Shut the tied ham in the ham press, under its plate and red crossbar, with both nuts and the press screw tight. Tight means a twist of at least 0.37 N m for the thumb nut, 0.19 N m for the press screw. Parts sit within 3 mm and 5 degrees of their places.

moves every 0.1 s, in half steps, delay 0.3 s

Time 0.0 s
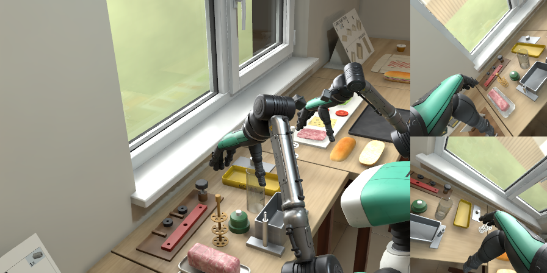C527 R577653559500600501433499574096t515488623i521606624m504606625r487607622l472604602e651665560 L517633475499600501567501426096t515512623i521394624m504394625r487393622l472396602e541643395

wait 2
R500502500 L500502500
Re510492503 Le499490488
R500502500e516486501 L500502500e498482481
Re520482500 Le497476477
R502504499e520484502 Le496476478
Re523480500 L498502501e499472476
Re524476499 Le499468473
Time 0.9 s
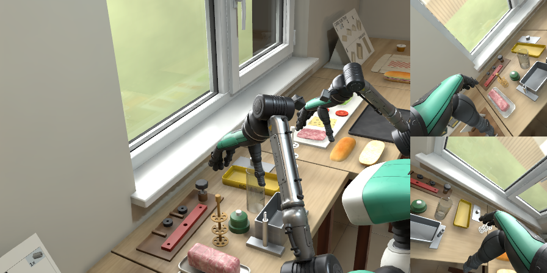C527 R577653559500600501433499574096t515488623i521606624m504606625r487607622l472604602e652663560 L516633475499600500567501426096t515512623i521394624m504394625r487393622l472396602e541641394

Re524474499 Le499466473
Re525472496 L502500499e499464473
Re525472496 Le498464474
R500502500e526470495 Le499462476
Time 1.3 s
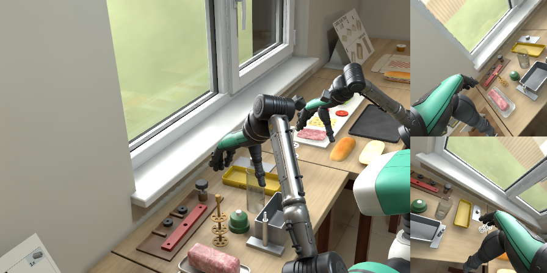C527 R577654559500600501433499574096t515488623i521606624m504606625r487607622l472604602e657659560 L516634475499600500567501426096t515512623i521394624m504394625r487393622l472396602e541636389

Re525470493 Le500462477
Re524470494 L502500499e501464479
R502500499e521472494 Le500464480
Re522470493 Le500462480
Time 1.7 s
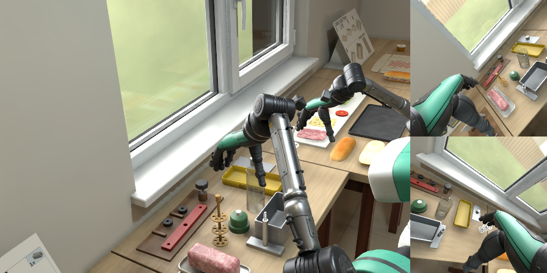C527 R577654559500600501433499574096t515488623i521606624m504606625r487607622l472604602e662653559 L516634475499600500567501426096t515512623i521394624m504394625r487393622l472396602e541628383

Re519470492 Le501464482
R500498500e515474493 L502498499e502470486
Re512480496 Le500478490
R500498500
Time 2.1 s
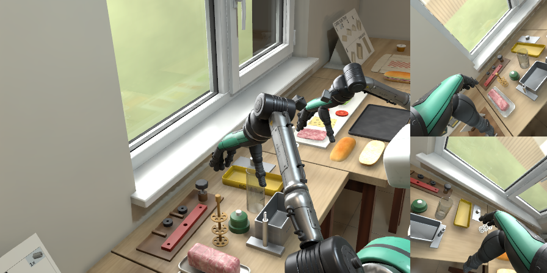C527 R577654559500600501433499574096t515488623i521606624m504606625r487607622l472604602e666647558 L516633475499600500567501426096t515512623i521394624m504394625r487393622l472396602e541620379

Re506488498 L500498500e501488494
Le502492496
hold
hold
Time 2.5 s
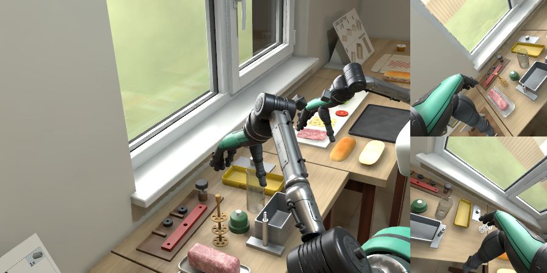C527 R577654559500600501433499574096t515488623i521606624m504606625r487607622l472604602e669643557 L517633475499600500567501426096t515512623i521394624m504394625r487393622l472396602e541615377

hold
hold
hold
B502500499
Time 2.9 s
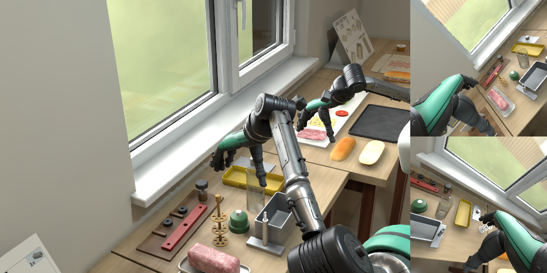C527 R577654559500600501433499574096t515488623i521606624m504606625r487607622l472604602e670642557 L517634475499600500567501426096t515512623i521394624m504394625r487393622l472396602e541614376

B508500497
B517500494
B525500491
B530500489
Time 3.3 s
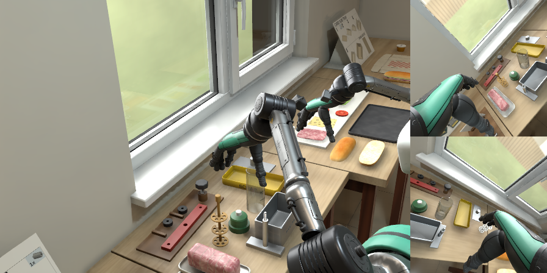C527 R577654559500600501433499574096t515488623i521606624m504606625r487607622l472604602e669642557 L516633475499600500567501426096t515512623i521394624m504394625r487393622l472396602e541614377

B531500489
B527499490
B520499493
B510500496
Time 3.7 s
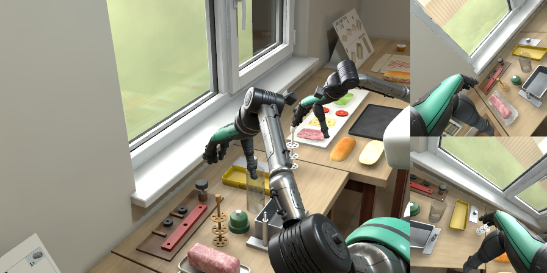C527 R573654567500600501435499576096t515488623i521606624m504606625r487607622l472604602e666642563 L511633485499600501566501425096t515512623i521394624m504394625r487393622l472396602e534614386

hold
hold
hold
hold
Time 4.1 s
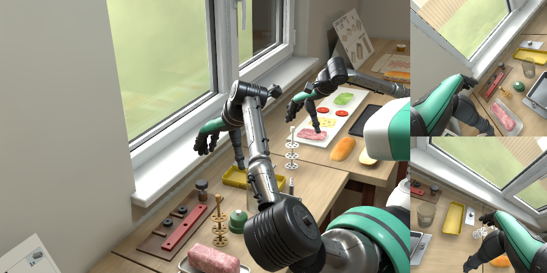C527 R570654576500600501436499577096t515488623i521606624m504606625r487607622l472604602e663642569 L506634495499600500564500423096t515512623i521394624m504394625r487393622l472396602e527614394

hold
hold
hold
E500501
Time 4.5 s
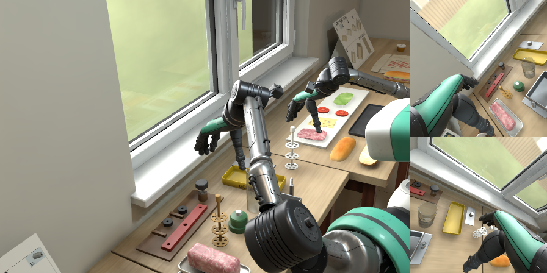C527 R571654575500600501436499577096t515488623i521606624m504606625r487607622l472604602e663642569 L507633494499600501564501423096t515512623i521394624m504394625r487393622l472396602e527614394

E500514
E501541
E501572
R500500500 L500500500 E501591
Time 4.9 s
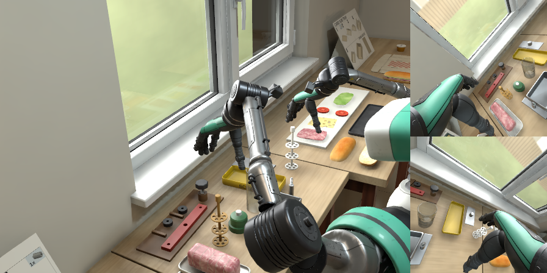C527 R571654575500600501436499577096t515488623i521606624m504606625r487607622l472604602e663642569 L507633494499600500564501423096t515512623i521394624m504394625r487393622l472396602e527614394

E501587
E501561
hold
hold
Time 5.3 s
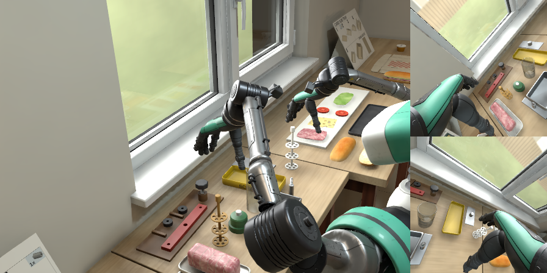C527 R571654575500600501436499577096t515488623i521606624m504606625r487607622l472604602e663642569 L507633494499600500564501423096t515512623i521394624m504394625r487393622l472396602e527614394

hold
hold
hold
hold
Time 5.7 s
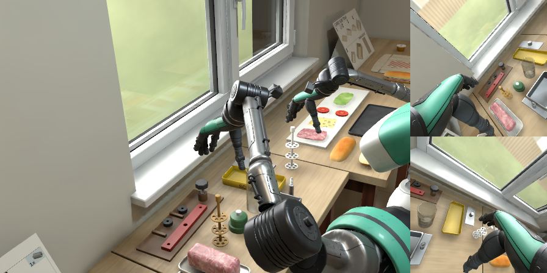C527 R571654575500600501436499577096t515488623i521606624m504606625r487607622l472604602e663642569 L507633494499600500564501423096t515512623i521394624m504394625r487393622l472396602e527614394

hold
Lr500501500
Li501500500m501500500r500518501l500505503
Li502500500r501547490l503533506
Lm502500500r502563461l507560489
Li502500500r502546449l507559460
Lr501520456l502532454
Ll501506468
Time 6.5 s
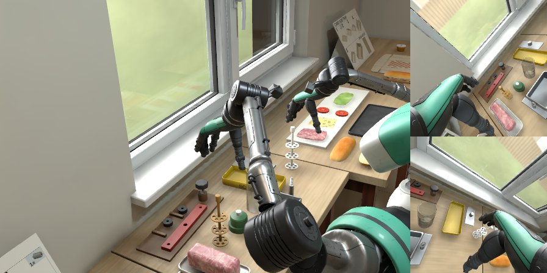C527 R571654575500600501436499577096t515488623i521606624m504606625r487607622l472604602e663642569 L507633494499600500564501423096t515512623i522395624m505394625r488413622l472405607e527614394

Lr501500493l501499491
Lr501500498l501500498
L496500495l501500498
L487498485r500500499
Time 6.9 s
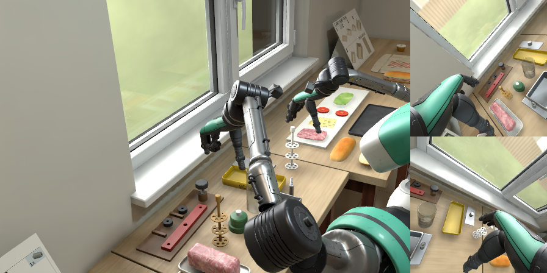C527 R571654575500600501436499577096t515488623i521606624m504606625r487607622l472604602e663642569 L507633494499600500564501423096t515512623i524395624m506394625r489460569l478462564e527614394

L473500468502502499500e496520477
L458502449500504497500e496532467
L447508437502506496500e492546460
L442520428500510494500e487562456
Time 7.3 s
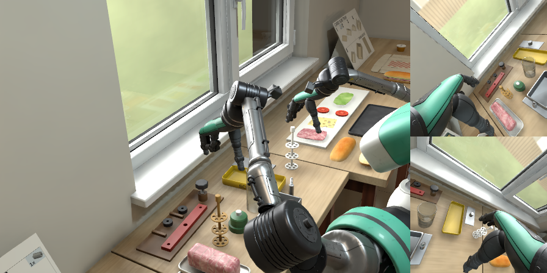C527 R571654575500600501436499577096t515488623i521606624m504606625r487607622l472604602e663642569 L506633493499600500564501423096t515512623i524395624m506394625r490460567l479461561e527615394

L442532428502516493500e484574459
L446546433501524492500e477586467
L455558446501532492500e472594479
L466566466502540493500e469592494
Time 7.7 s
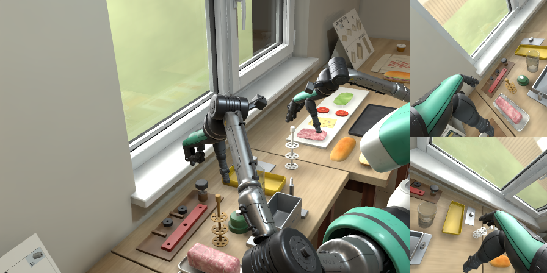C527 R571654575500600501436499577096t515488623i521606624m504606625r487607622l472604602e663642569 L496635480502600502561500420096t515512623i524395624m506394625r490460566l479461560e525625385

L481574490502548496500e466590510
L496572514502554499500e462582527
L509566532501558502500e459576542
L519558547503560503500e458566556
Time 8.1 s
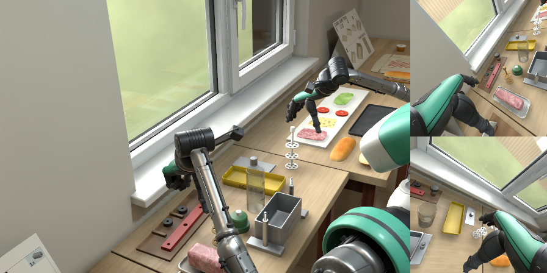C527 R571654575500600501436499577096t515488623i521606624m504606625r487607622l472604602e663642569 L487647469509600503542499409096t515512623i524395624m506394625r490460566l479461560e520644381

L526546556502560506500e463552562
L533534558503556510500e468538564
L532524554502548512500e475524555
L529516544501540510500e480514551
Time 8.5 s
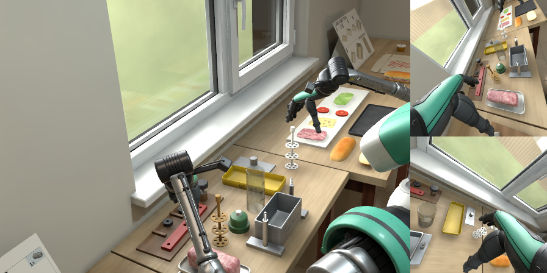C527 R571654575500600501436499577096t515488623i521606624m504606625r487607622l472604602e663642569 L487661475509600501503501400096t515512623i524395624m506394625r490460566l479461560e512660388

L523508533501530507500e487508537
L515506521501518504500e492504522
L506502508501508502500
hold
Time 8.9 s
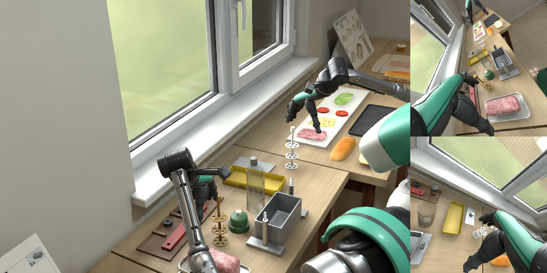C527 R571654575500600501437499577096t515488623i521606624m504606625r487607622l472604602e663642569 L493666486502600499468500405096t515512623i524395624m506394625r490460566l479461560e506666401

hold
hold
R511490507500488500500 L502528499500506500500t500498500i500504501m500502500
R520484515500476500500 L502558499500512500500t500493501i500510501m500507500
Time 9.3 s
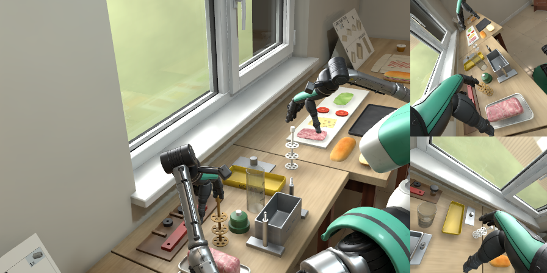C527 R571654575500600501436499577096t515488623i521606624m504606625r487607622l472604602e663642569 L495667489500600500460500408096t515512623i524395624m506394625r490460566l479461560e505666404

R528484524500468500500 L502578499500516500500t500489501i500514501m500512500
R532492525500464500500 L502580499500516500500t500485501i500512500m500512500
R533498527498462501500 L500576500500514500500i500504500m500511500
R532500525500464503500 L501564502502512499500t500495500i500503500m500505500
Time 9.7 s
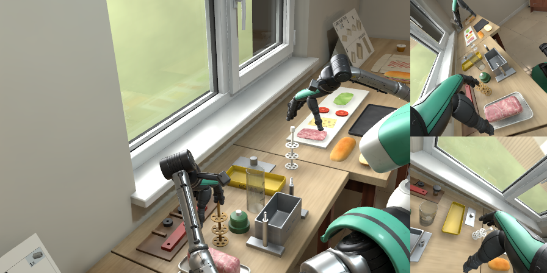C527 R573652576500600501431499572096t515488623i521606624m504606625r487607622l472604602e666643569 L495673488500600500456500410096t515510623i524399625m506396625r490460566l479461560e506667401

R529504522500468503500 L500546500t500498500i500501500m500501500
R524506519500472500500 L502530499500502500500t500493500i500505500m500502500r500500499l500500499
R517510514500478500500 L502514499t500499500i500501500r499500500
R512510508500486500500 Lt500494500i500502500m500504500r500500499
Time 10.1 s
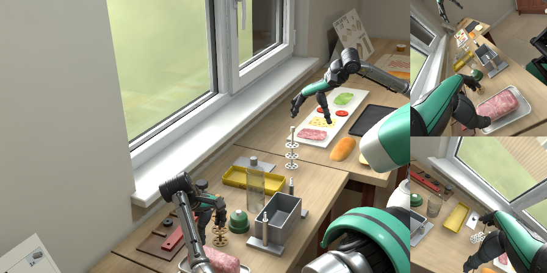C527 R579651582499600501414499551096t515488623i521606624m504606625r487607622l472604602e673647568 L495688488500600500447500415071t515496624i524410626m506410625r490460566l479461560e507668397

R507508505 Lt500503500i500499500m500501500r500500501
hold
R500500500500500500500
hold
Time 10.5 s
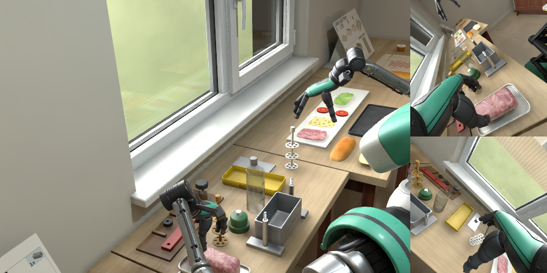C527 R583653585499600501407499537096t515488623i521606624m504606625r487607622l472604602e677649568 L495692488500600500446500416065t515492624i524413626m506412625r490460566l479461559e508669396

hold
hold
L499520498
L499542498
L500552497
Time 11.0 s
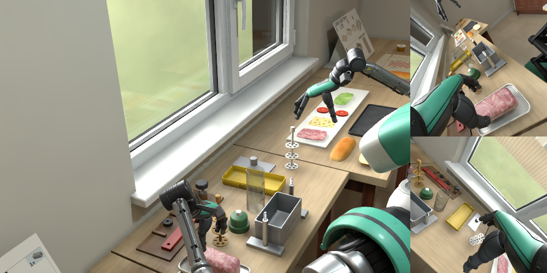C527 R583654585499600501407499536096t515488623i521606624m504606625r487607622l472604602e678650568 L495692488500600500446500416067t515495624i524412626m506412625r490460566l479461559e508669396

L500550497
L500542497
L500530500
L500516500
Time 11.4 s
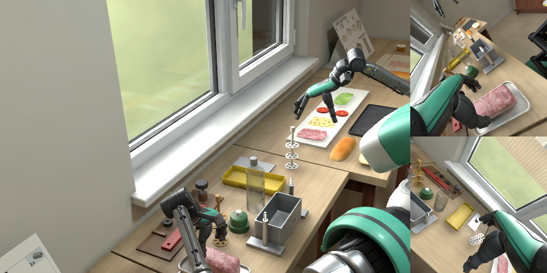C527 R583654585499600501407499536096t515488623i521606624m504606625r487607622l472604602e678650568 L495699488500600500446500416067t515495624i524412626m506412625r490460566l479461559e509668394

hold
hold
L502498499500502500500
hold
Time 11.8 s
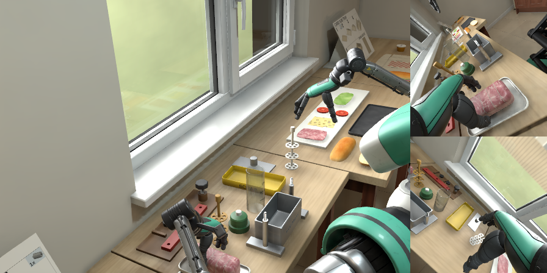C527 R583654585499600501407499536096t515488623i521606624m504606625r487607622l472604602e678650568 L494706488500600500446500416067t515495624i524412626m506412625r490460566l479461559e509669393

hold
L500500500500498500500t500498500i500502500m500503500
Lt500492500i500508500m500508500
Lt500488500i500511500m500512500
Lt500489500i500511500m500512500
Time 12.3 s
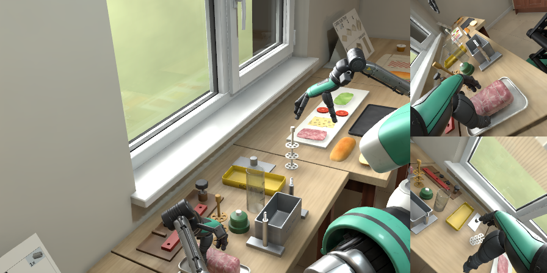C527 R583654585499600501407499536096t515488623i521606624m504606625r487607622l472604602e678650568 L495706488500600500446500416067t515495624i524412626m506412625r490460566l479461559e509669393

Lt500502500i500512500m500512500
Lt500497499i500501499m500502499r500500499
Lt501487498i499503499m500503498r500500497l500499498
L500496500t502475497i499503499m500504498l501500497
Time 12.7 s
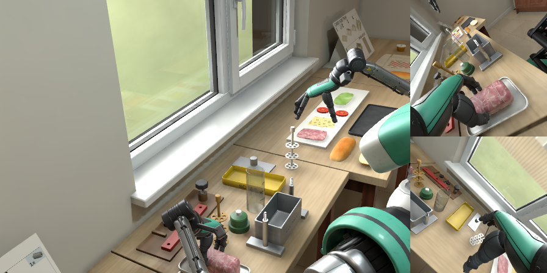C527 R583654585499600501407499536096t515488623i521606624m504606625r487607622l472604602e678650568 L495706488500600500446500416052t515488625i524421626m506421626r490460566l479461559e510669393

L500476500i499506499m500507498r500500497
L501452502t501478497i499511499m500511498r500500497l501499498
L504424505501496502500i499513498m500513497r500500497l500500498
L512408508500492500500r500500497l500500498
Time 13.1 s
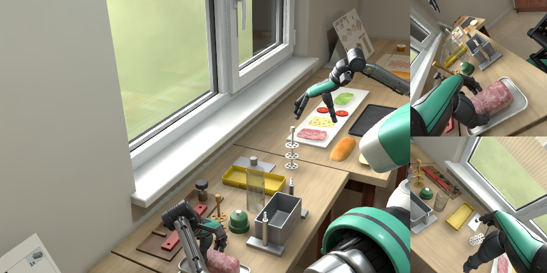C527 R583654585499600501407499536096t515488623i521606624m504606625r487607622l472604602e678650568 L494706488500600500446500416051t515487624i524422625m506422625r490460564l479461558e510669393

L520400515500484500500r500500497l500500498e490492522
L528406521500476500500
L536416527500468500500i499511498r500499497l500499498
L541430531500464500500
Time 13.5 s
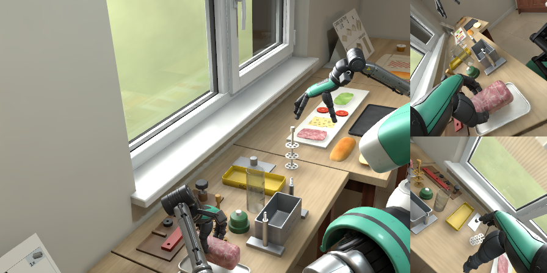C527 R583654585499600501407499536096t515488623i521606624m504606625r487607622l472604602e678650568 L495693489500600500449500414048t516485624i524422625m506422625r490460561l479461555e508668395

L542440535500462500500
L542452535500462500500r499499499l500499498
L544462534500462500500
L543468532500462500500
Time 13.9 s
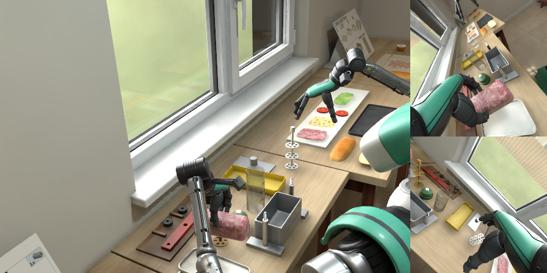C527 R583654585499600501407499536096t515488623i521606624m504606625r487607622l472604602e678649568 L502676494500600500467500405048t515486624i524423625m506423625r490459558l479460553e506667400

L544472534500462500500r500499499
L544476534500462500500
L544480534500462500500
L543484532501462502500
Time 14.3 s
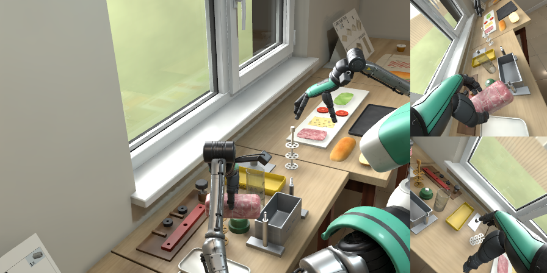C527 R583654585499600501407499536096t515488623i521606624m504606625r487607622l472604602e678649568 L510668501500600500494500400048t515486624i524423625m506423625r490459557l478459551e503667409

L543486532501462502500
L543488532500460500500
L544492534500460500500
L544496534500462500500e502470561
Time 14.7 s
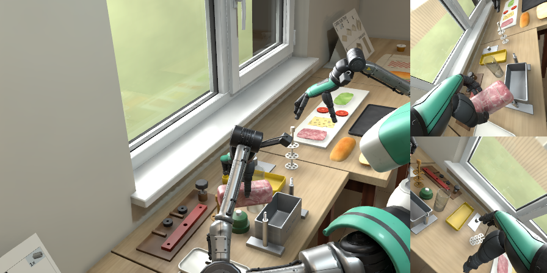C527 R583654585499600501407499536096t515488623i521606624m504606625r487607622l472604602e678649568 L519665509500600500521500402048t515486624i524423625m506423625r490458556l478459551e501666420

L544498534500462500500e504458554
L543500532500462500500e509456558
L544504534500462500500e512456558
L544508534501462502500e516454557
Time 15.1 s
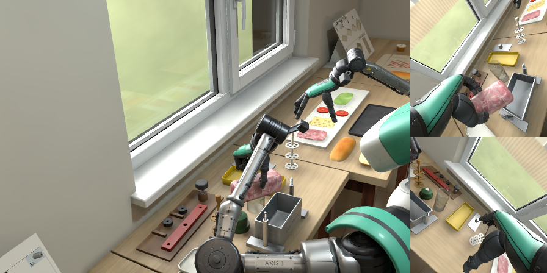C527 R583654585499600501407499536096t515488623i521606624m504606625r487607622l472604602e678649568 L528664516500600500547500412048t515486625i524423625m506423625r490458556l478459551e501662434

L543512532501462502500e522458560
L540518532500462500500e526460559
L537536529500466500500e524464548
L533550524500472500500e520468533
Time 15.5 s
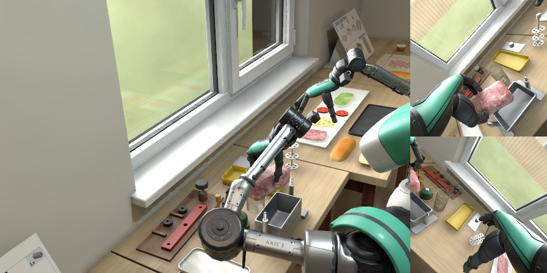C527 R583654585499600501407499536096t515488623i521606624m504606625r487607622l472604602e678650568 L536665523500600500569500428048t515486625i524423625m506423625r490458556l478459551e503652446

L520562512500484500500e511472509
L508562504e502478493
L499552498e497488487
L499534498e498492491
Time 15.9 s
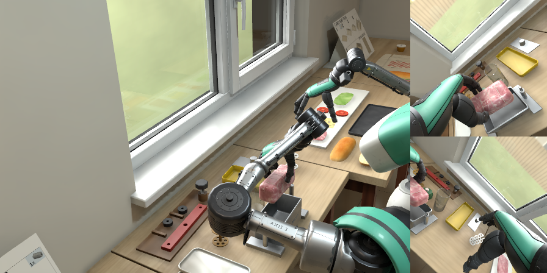C527 R583654585499600501407499536096t515488623i521606624m504606625r487607622l472604602e678650568 L544673529500600500585500447048t515486625i524423625m506423625r490458556l478459551e508645456

L500512500
hold
hold
hold
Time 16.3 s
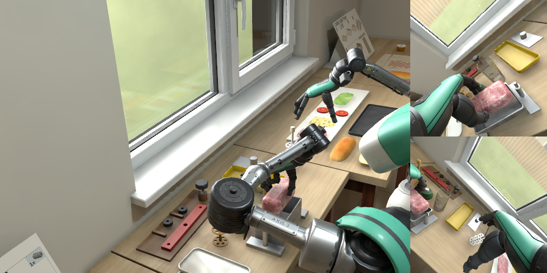C527 R583654585499600501407499536096t515488623i521606624m504606625r487607622l472604602e678650568 L544684530500600500586500449048t515486625i524423625m506423625r490458556l478459551e508642455

hold
L502514496
L503532495t500479496i500510499r500499500
L502546496
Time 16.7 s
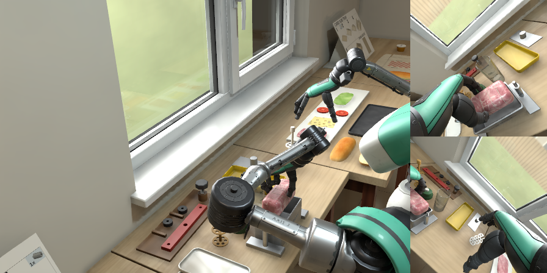C527 R583654585499600501407499536096t515488623i521606624m504606625r487607622l472604602e678650568 L545685530500600500586500449048t515486625i524423625m506423625r490458556l478459551e508642455

L500546497
L502540499
L502530499
L502516499
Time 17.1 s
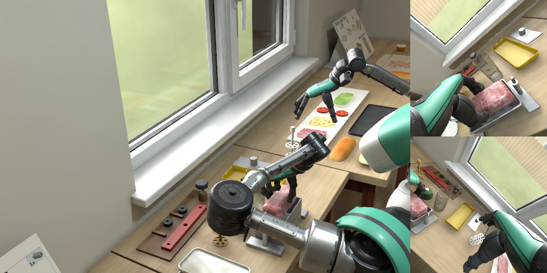C527 R583654585499600501407499536096t515488623i521606624m504606625r487607622l472604602e678650568 L545691529500600500586500449048t515486624i524423625m507423625r490457556l478459551e508645455

hold
hold
hold
L502500499500498500500t501490499i499505500m499506499
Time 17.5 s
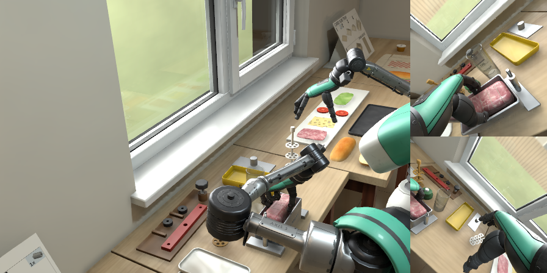C527 R583654585499600501407499536096t515488623i521606624m504606625r487607622l472604602e678650568 L545698529500600500586500449048t515486624i525423626m507422625r490457556l478459551e507648455

Lt500501500i500501500m500501500
L502498499i500499500m500499500
L502496499t500502500i500499500m500498500
L502486499t500503500i500498500m500497500
